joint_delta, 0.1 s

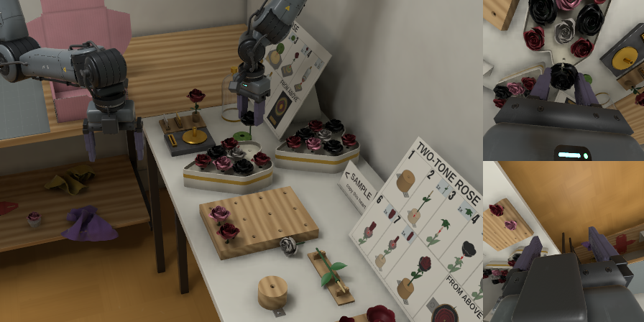R joints 13 -6 -46 96 16 -111 31, 388 55 261, 0 0 -100, 0 -100 0, 94. L joints 21 89 -103 129 -10 -39 -129, 72 379 157, 0 0 -100, -71 -71 0, 46. Torso joints 633. Base. Camera 1568 247 1048, -82 6 -57, 7 100 1

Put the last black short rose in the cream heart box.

L493455499455503497508492 B500500500
